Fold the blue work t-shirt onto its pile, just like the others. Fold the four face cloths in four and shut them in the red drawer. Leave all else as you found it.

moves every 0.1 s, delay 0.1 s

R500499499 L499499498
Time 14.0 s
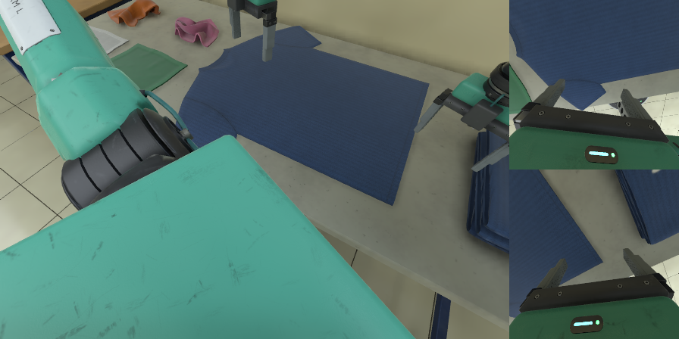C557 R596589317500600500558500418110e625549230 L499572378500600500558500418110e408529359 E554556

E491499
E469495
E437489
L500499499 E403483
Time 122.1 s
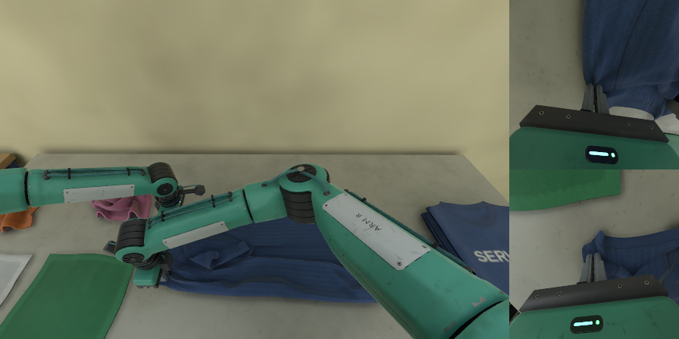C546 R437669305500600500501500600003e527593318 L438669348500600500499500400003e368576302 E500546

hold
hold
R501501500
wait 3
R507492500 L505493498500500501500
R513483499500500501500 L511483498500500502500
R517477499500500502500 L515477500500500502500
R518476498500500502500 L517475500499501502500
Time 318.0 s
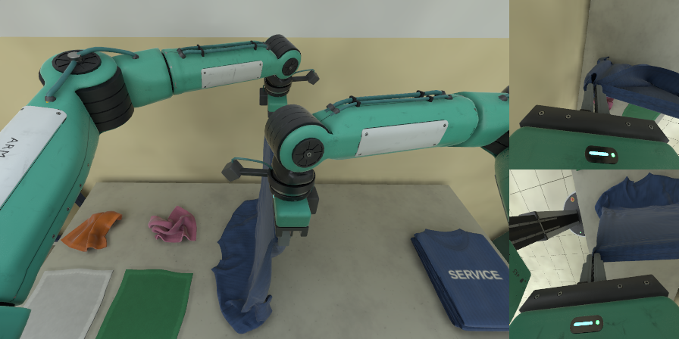C546 R515603297500598483501517598002e605552319 L516603394500597524499524403004e437544330 E500546

R518518498 L517517499
R516516498 L516516499e520511500
R510509498 L509510499e513504499
Le507502500
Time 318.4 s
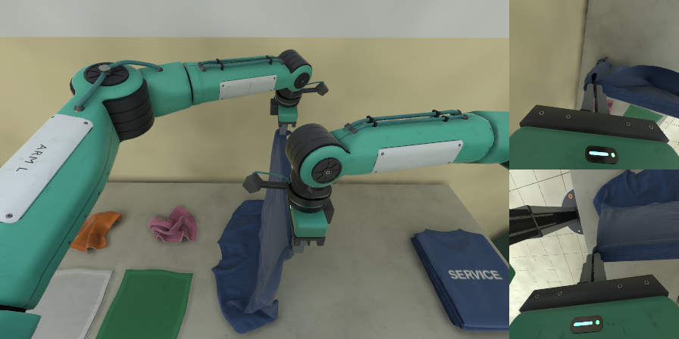C546 R522610297499598482501518598002e614558315 L523611394500597524499524403004e445548330 E500546

hold
R496499498 L497498498
hold
hold
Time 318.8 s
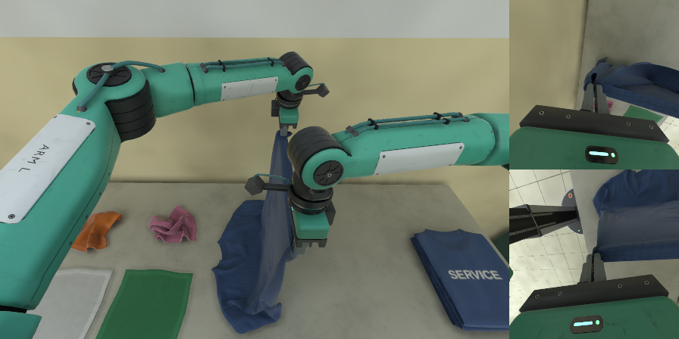C546 R522611297500598483501517598002e614558315 L523611394500597524499524403004e445549330 E500546

L500499499
R499499498 L499499499
R497499498 L497499499 B500499500
R495499498 L495499499 B500498500
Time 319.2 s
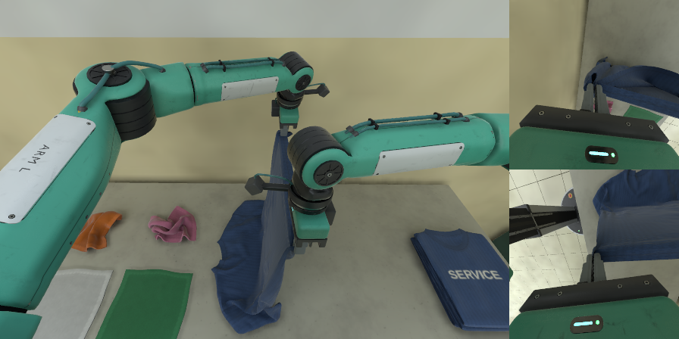C546 R522611297500598483501517598002e614558315 L523611394500597524499524403004e445549330 E500546

R495499498 L495499499 B500497500
R495499498 L495499499 B500496500
R495500498 L494498499 B500495500
R494500498 L493498499 B500494500
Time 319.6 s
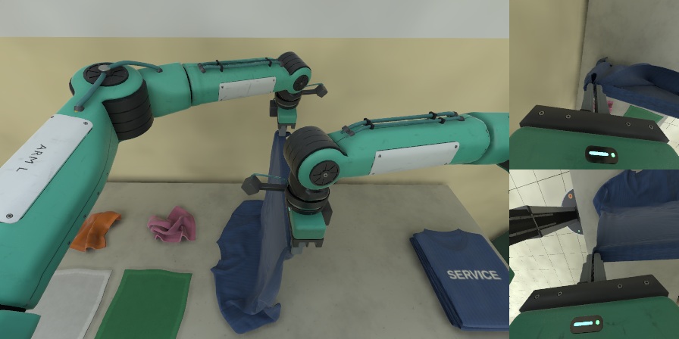C546 R520611297500598483501517598002e612558316 L521611394500597524499524403004e443549330 E500546

R493499498 L493499498 B500494500
R491499498 L492499498 B500493500
R490499498 L491499499 B500492500
R490499498 L490498499 B500491500
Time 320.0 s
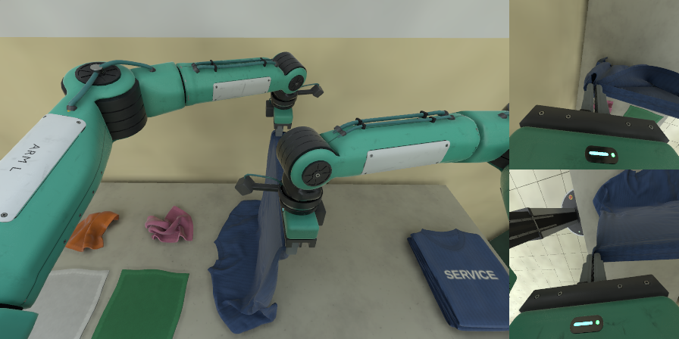C546 R517611297500598483501517598002e609558318 L518611394500597524499524403004e440548330 E500546

R490499498 L490499499 B500491500
R490499498 L489499499 B500490500
R488499498 L488499499 B500489500
R487499498 L488498498 B500488500
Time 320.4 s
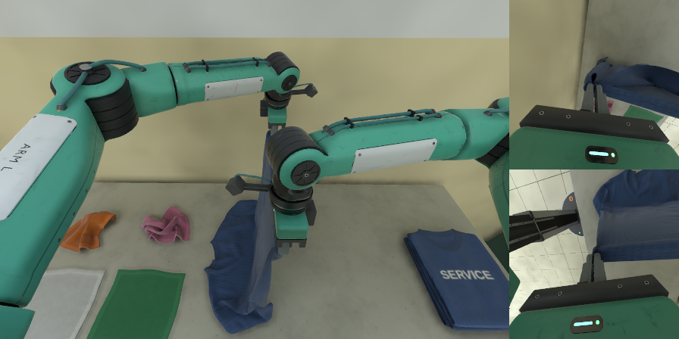C546 R514611297500598483501517598002e605558319 L515611394500597524499524403004e437548330 E500546

R487499498 L488498498 B500488500
R487500498e487497505 L487499499 B501487500
R487500498e488498505 L485499499 B501487501
R486499498 L485499499 B500486501
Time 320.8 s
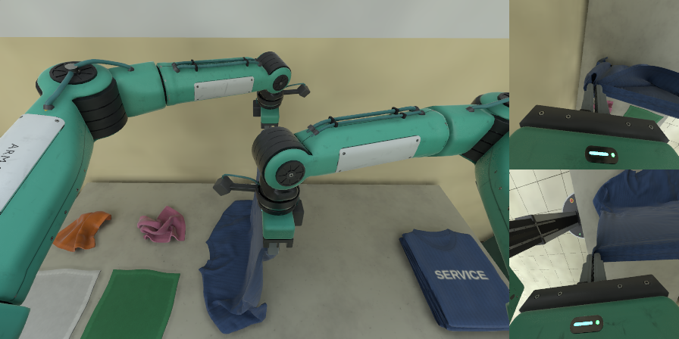C546 R508611297500598483501517598002e599558323 L509611394500597524499524403004e431548330 E500546

R485499498 L485499499 B500486500
R484500497 L485500498 B500485500
R484499498 L484498499 B500484500
R484499498 L483498499 B500484500
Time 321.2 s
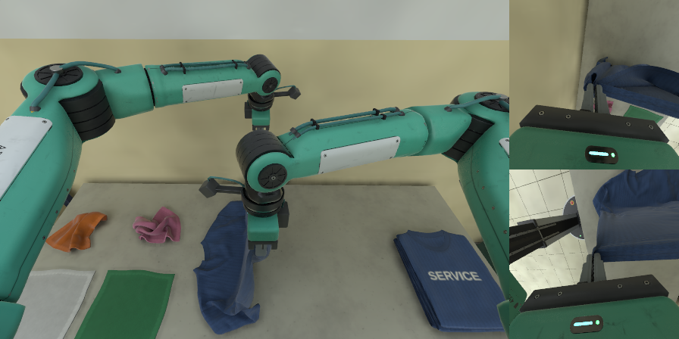C546 R502612297500598483501517598002e593558324 L504612394500597524499524403004e426549330 E500546

R484499498 L484498499 B500484500
R483499498 L483498499e488498497 B500484500
R483499498 L482499499 B500483500
R483499497e483497503 L482498499 B501483500
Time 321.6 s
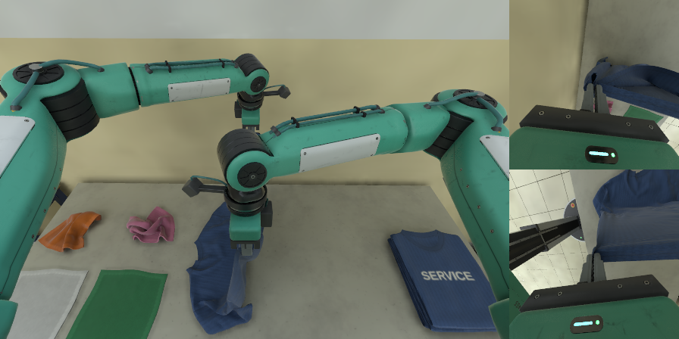C546 R495611297500598483501517598002e585558327 L496611394500597524499524403004e419547329 E500546

R483499498e483497503 L483498498e487500497 B500482500
R483499498 L483498499 B500482500
R482498498 L483497499 B500482500
R482501497 L483500498 B501482500
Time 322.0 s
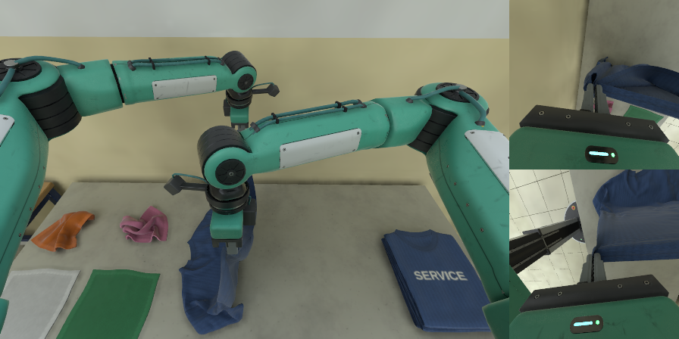C546 R487610297500598483501517598002e577557329 L488611394500597524499524403004e413546327 E500546

R482500498 L482498499 B500482500
R482500498 L482498499 B500482501
R482499498 L482498499 B500482501
R482499498 L482498499 B500481500
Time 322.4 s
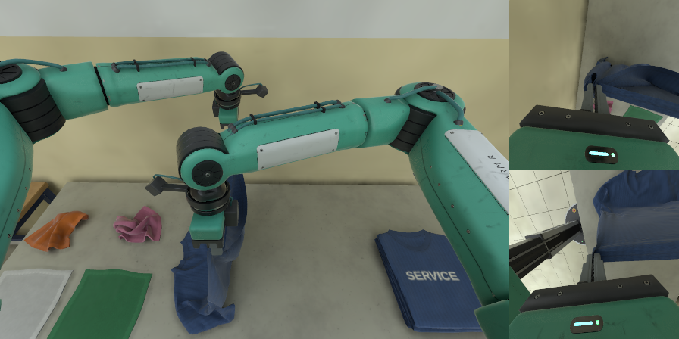C546 R480610297500598483501517598002e569557329 L481611394500597524499524403004e407547325 E500546

R483499498 L482498499 B500482500
R483500498 L484498499 B500482500
R483499497 L483498499e490498496 B501482500
R482499498 L483498499 B500482500
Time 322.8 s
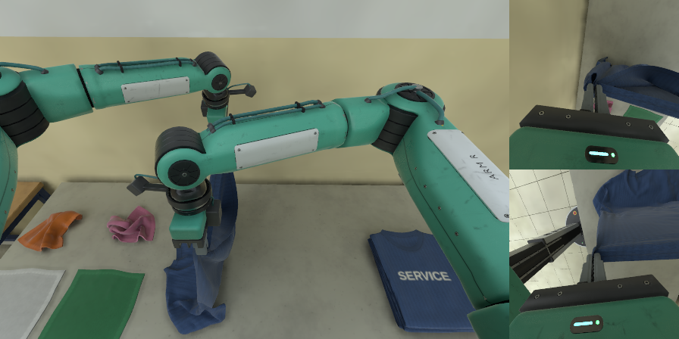C546 R472610297500598483501517598002e562557330 L474611394500597524499524403004e401546323 E500546

R484499498 L483498499 B500482500
R484500498 L484499499 B500483500
R484499497 L484498499 B501483500
R484499498 L484499499 B500483500
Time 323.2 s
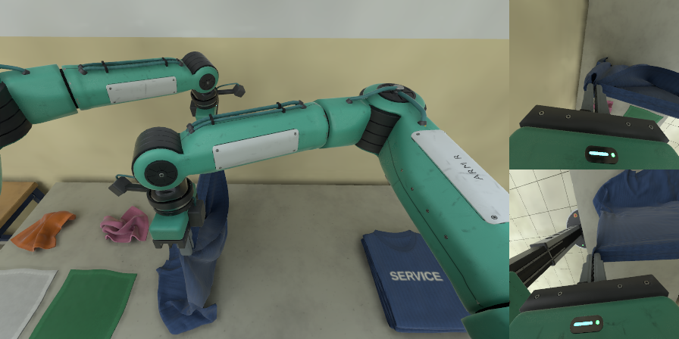C546 R465610297500598483501517598002e555557330 L466610394500597524499524403004e396546321 E500546

R484499498 L484499499 B500483500
R486500498 L485499499 B500484500
R487499497 L486498498 B500485500
R487499498e488497498 L486499499 B500485500
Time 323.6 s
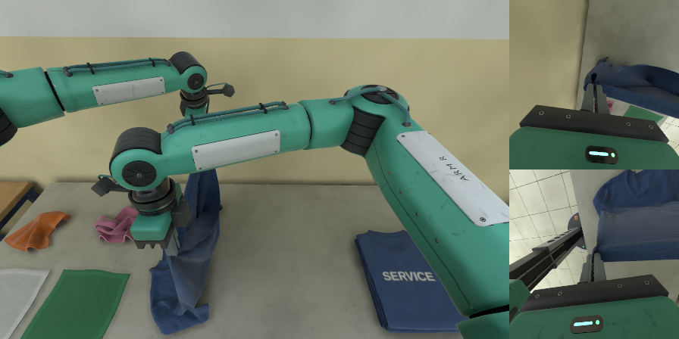C546 R459610297500598483501517598002e548557329 L459611394500597524499524403004e391547319 E500546

R486499498e488498498 L487498499 B500485501
R487499499 L487498499 B500486501
R488500498 L488499499 B500486500
R488499498 L489499499e495499497 B501487499
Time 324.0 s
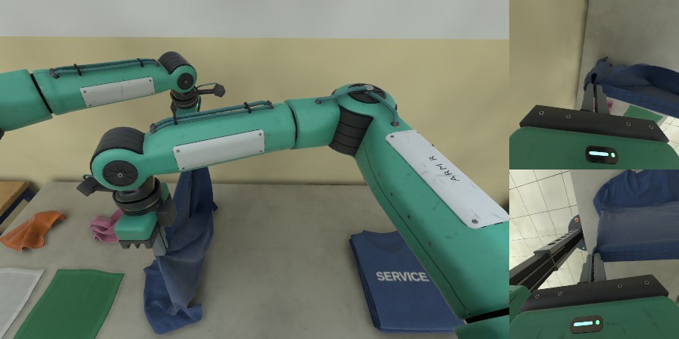C546 R453610297500598482501518598002e543556328 L454610394500597524499524403004e387547317 E500546

R489499498 L489499499 B500488500
R490499498 L490498499 B500489500
R490500497 L490499499 B500489500
R491499497 L491498499 B500489500
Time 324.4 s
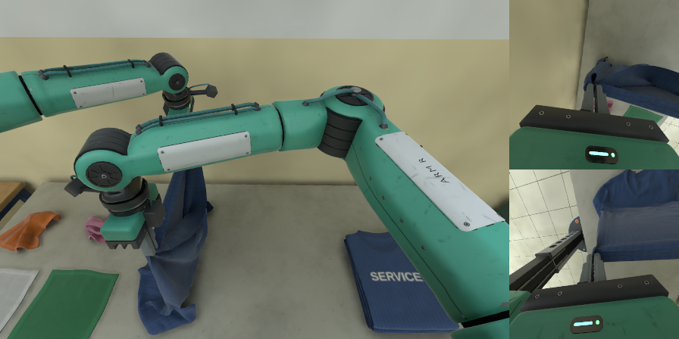C546 R448611297500598482501518598002e539557327 L449611394500597524499524403004e384547315 E500546

R492499499 L492499499 B500490501
R493499499 L493499499 B500491500
R493499498 L493498499 B500492500
R494500498 L493499499 B500492500
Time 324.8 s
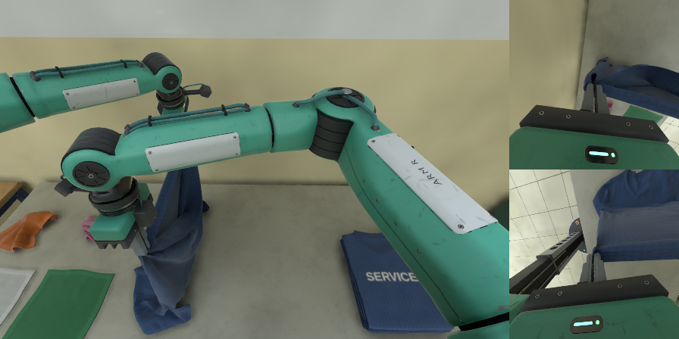C546 R444611297500598482501518598002e535557326 L445611394500597524499524403004e382548313 E500546

R495499498 L494498498 B500493500
R496499497 L496498499 B500494500
R497499498 L497498499 B500495500
R497499498 L497499499 B501495500
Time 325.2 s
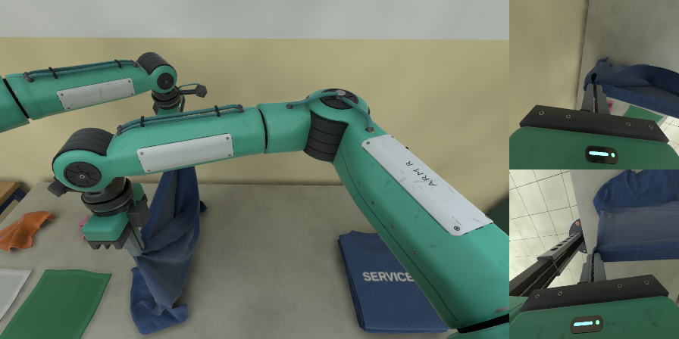C546 R442611297500598483501517598002e533557325 L443611394500597524499524403004e380548312 E500546

R498499498 L498499499 B500496500
R499499498 L499499500
R500499498 B500499500
L499498498
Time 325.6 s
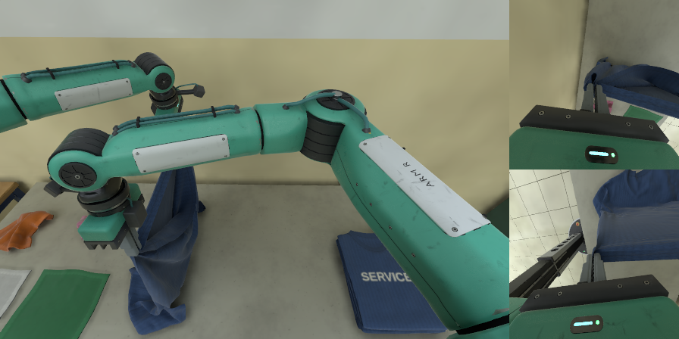C546 R440611297500598482501518598002e531557325 L442611394500597524499524403004e380548312 E500546

R500499498
hold
hold
hold
L502498498500500500500
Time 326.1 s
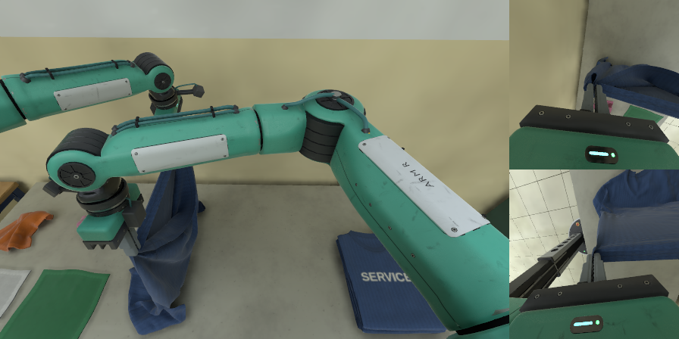C546 R440611297500598482501518598002e532557325 L441611394500597524499524403004e380548312 E500546

hold
R501499499
hold
Re500503500 Le502504501
L501498499
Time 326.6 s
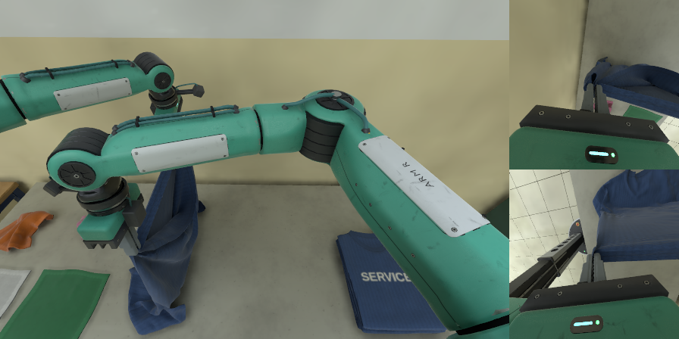C546 R440610297500598482501518598002e532557325 L441610394500597523499523403004e380548312 E500546

R502498498e500507500 Le502508501
Re500508500 Le502509501
Re499509499 Le502511501
Re499508499 Le502509501
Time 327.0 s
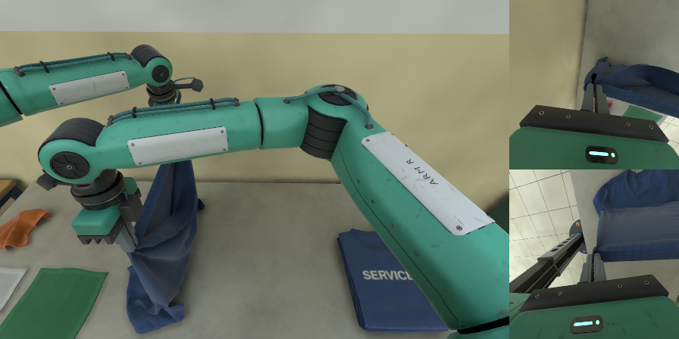C546 R440605297500598483501517598002e532554325 L441605394500597523499523403004e380546312 E500546

R501498498e499509499 Le503510501
Re499511499 Le503512501
Re499511499 Le503513501
Re499510499 Le503512501
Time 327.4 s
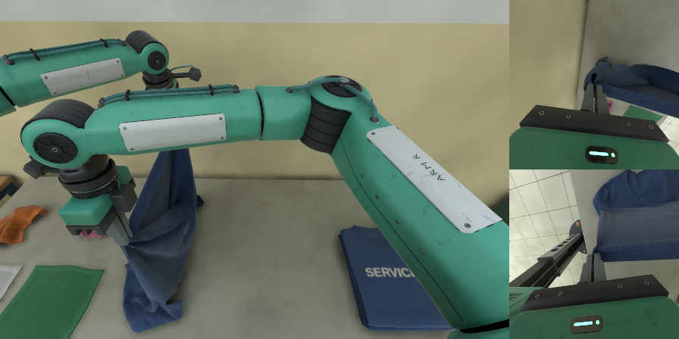C546 R440599297500598482501518598002e531551325 L441599394500597523499523403004e380542311 E500546

Re499510499 Le504512501
Re499512498 Le504513501
Re498513498 Le504514501
Re498512498 Le504514501
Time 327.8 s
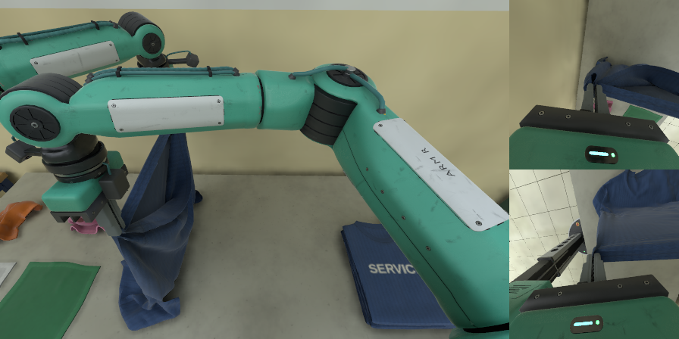C546 R440589297500598482501518598002e531546324 L441589394500597523499523403004e380539311 E500546

R501499499e498511498 Le505513501
Re498512498 L501498500e505514501
Re498513498 Le505514501
Re498512497 Le505514501
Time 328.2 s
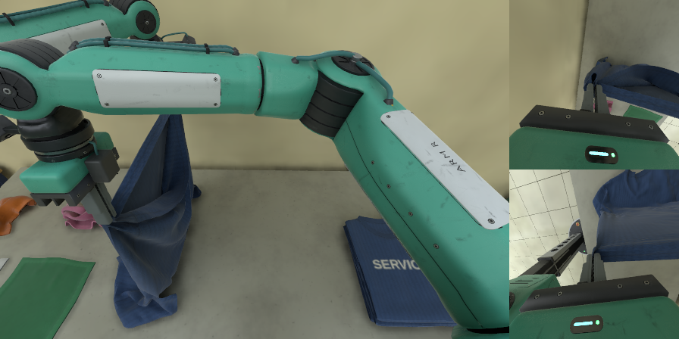C546 R440580298500598482501518598002e531541323 L441580394500597523499523403004e382535310 E500546

Re498512497 L502498499e505514501
Re498512497 Le505514501
Re498511497 Le505513501
Re498511497 Le506513501
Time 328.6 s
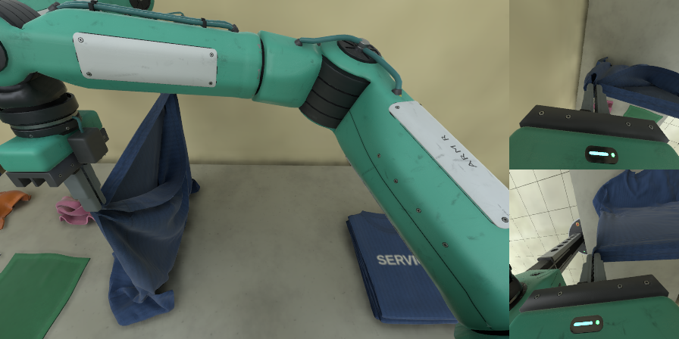C546 R440572298500598483501517598002e530536322 L441572394500597523499523403004e383531310 E500546

Re498512497 Le506514501
Re498511497 Le506512501
R501500499e498508498 L501499499e505509502
Re499506499 Le504507502
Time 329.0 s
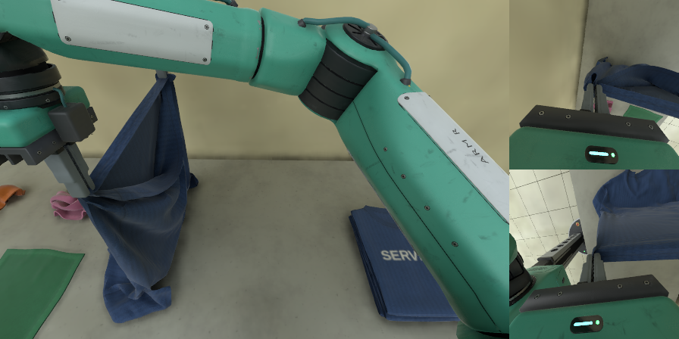C546 R440563298500598482501518598002e529532320 L441563394500597523499523403004e384528310 E500546

Re499506499 Le503506502
R502500498
R502500498e499504500 L502500499e503504502
L502499499
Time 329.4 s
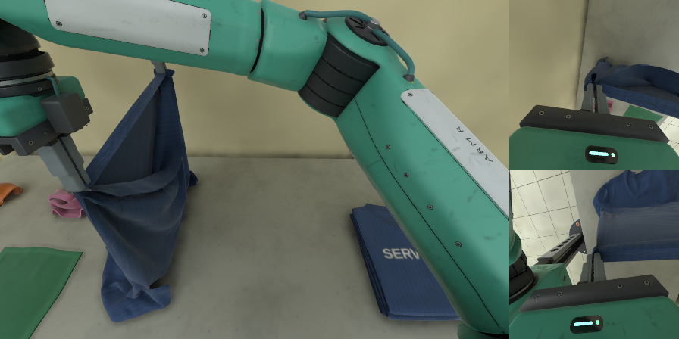C546 R440561298500598482501518598002e529531320 L441561394500597523499523403004e385527310 E500546

hold
hold
hold
hold
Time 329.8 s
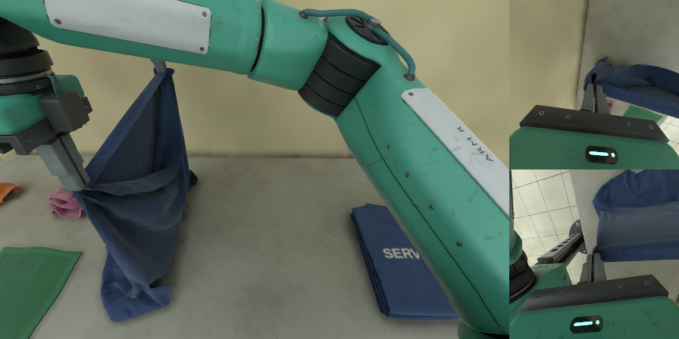C546 R440561298500598482501518598002e529531320 L441561394500597523499523403004e385527310 E500546

hold
hold
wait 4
R511507498e511494502 L510508499
R520516498e522495506 L520517499
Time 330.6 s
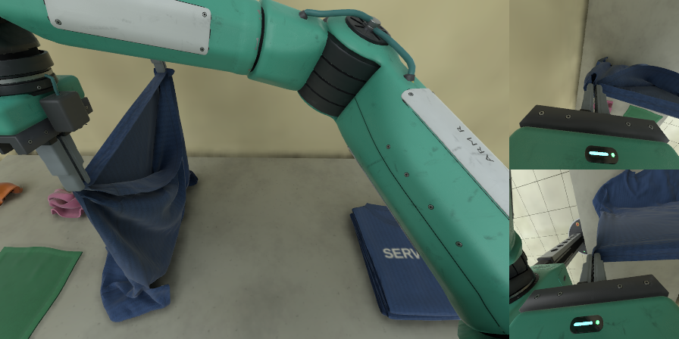C546 R442562298500598483501517598002e531530320 L442562394501597523499523403004e386527310 E500546

R526520498 L526521499
R526520498 L527520500
R524521498 L524521499
R523520497 L523521499
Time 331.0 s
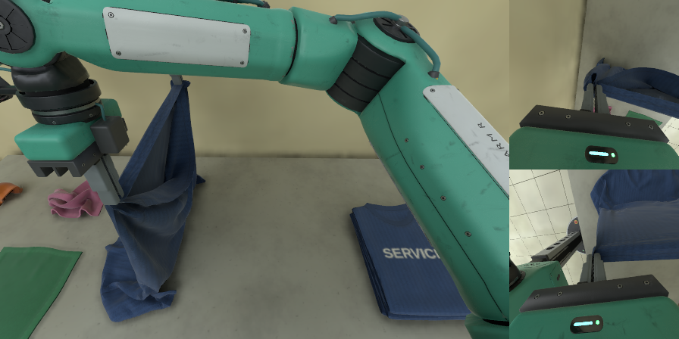C546 R451571297500598483501517598002e541533324 L452571394500597523499523403004e389530314 E500546

R523520497 L523521498
R524521497 L524520498
R525521498 L525520499e515507510
R526521498e524511505 L525521499e516506510
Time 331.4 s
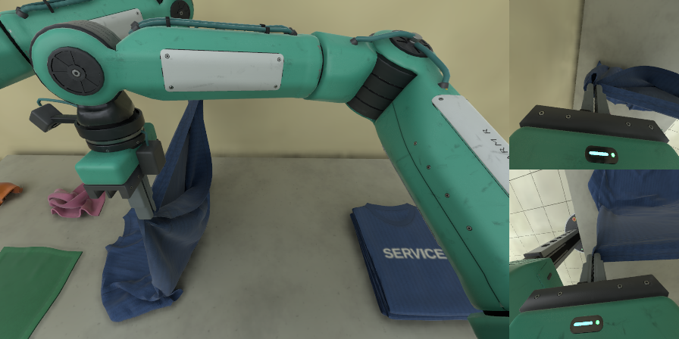C546 R461580297500598483501517598002e550539327 L462580394500597523499523403004e394534318 E500546

R525521498 L525521499
R525521498 L525521499
R524521498 L525521499
R525521498 L524521499
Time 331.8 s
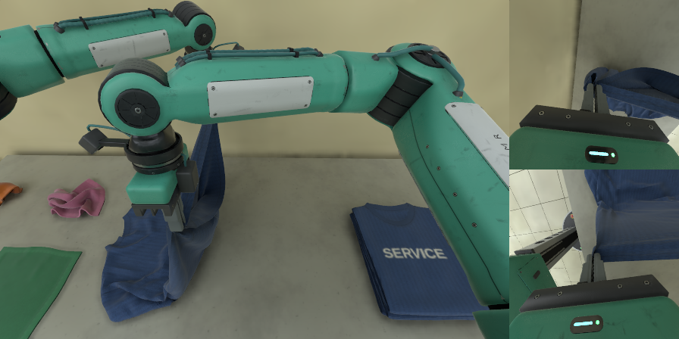C546 R469588297500598483501517598002e558542328 L470588394500597523499523403004e399536321 E500546

R525521498 L524522499
R525522498 L525522499
R525522498 L525522499e521508509
R525522498e525522500 L525521499e522509509
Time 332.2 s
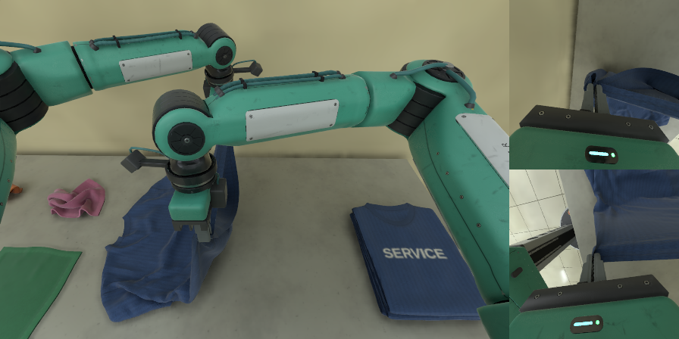C546 R481599297500598483501517598002e570549329 L481599394500597523499523403004e408541325 E500546

R525522498e525524499 L525521499e521511508
R524522498 L524522499
R524522498 L524522499
R524522498 L524522499
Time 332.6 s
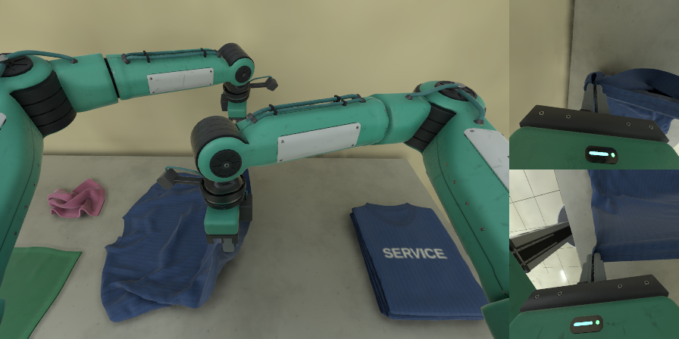C546 R489607297500598483501517598002e578556329 L490607394500597523499523403004e414544327 E500546

R524523498 L524523498
R525523498 L524522499
R524523498 L524522499
R524523498 L524522500
